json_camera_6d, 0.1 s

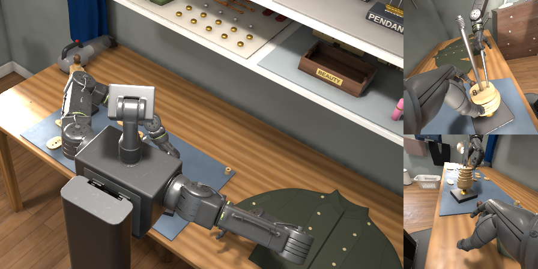R 47 349 1789, -59 69 42, -36 -69 63, 39, tips 12 4 105, 13 75 106, 6 36 62, -8 34 55, -18 33 50. L -131 141 1878, -20 92 35, -97 -24 9, 40, tips 12 -4 104, 13 -75 105, 5 -36 62, -9 -34 53, -18 -33 49. Base. Camera 1596, 11 -71 -70
{"right": {"position": [0.047, 0.349, 1.789], "rotation": [-0.727, -0.224, -0.649, -0.355, -0.686, 0.635], "gripper": 0.039, "thumb": [0.012, 0.004, 0.105], "index": [0.013, 0.075, 0.106], "middle": [0.006, 0.036, 0.062], "ring": [-0.008, 0.034, 0.055], "little": [-0.018, 0.033, 0.050]}, "left": {"position": [-0.131, 0.141, 1.878], "rotation": [-0.162, 0.321, -0.933, -0.967, -0.241, 0.085], "gripper": 0.040, "thumb": [0.012, -0.004, 0.104], "index": [0.013, -0.075, 0.105], "middle": [0.005, -0.036, 0.062], "ring": [-0.009, -0.034, 0.053], "little": [-0.018, -0.033, 0.049]}, "base": [0.000, 0.000, 0.000]}

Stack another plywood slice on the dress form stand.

{"right": {"position": [0.047, 0.349, 1.789], "rotation": [-0.727, -0.224, -0.649, -0.355, -0.686, 0.635], "gripper": 0.039, "thumb": [0.013, 0.004, 0.105], "index": [0.013, 0.075, 0.106], "middle": [0.006, 0.037, 0.061], "ring": [-0.008, 0.034, 0.054], "little": [-0.018, 0.033, 0.050]}, "left": {"position": [-0.135, 0.110, 1.899], "rotation": [-0.051, 0.338, -0.940, -0.988, -0.156, -0.002], "gripper": 0.040, "thumb": [0.013, -0.003, 0.104], "index": [0.013, -0.075, 0.105], "middle": [0.005, -0.036, 0.062], "ring": [-0.009, -0.034, 0.055], "little": [-0.018, -0.033, 0.050]}, "base": [0.000, 0.000, 0.000]}
